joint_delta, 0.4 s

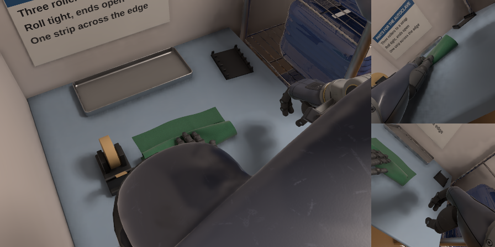R joints -1 -21 8 132 10 -70 -10, 357 -209 938, 9 0 -100, 99 8 9, 24, tips 15 28 125, 24 66 125, 6 66 125, -10 40 66, -21 39 59. L joints 3 -21 -39 91 -79 -37 79, 389 24 809, 44 0 -90, -90 1 -44, 30, tips 56 -104 75, 27 -144 96, 5 -153 102, -17 -145 97, -40 -123 85. Torso joints 660. Base. Camera -54 265 1643, 57 -25 -78, -44 -90 -3

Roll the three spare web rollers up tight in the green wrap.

R500500500501501499500499t500500500i500500500m500500500r500500500l500500500 L513486491538530498448499t500500500i500501501m500500500r500501501 B500500500
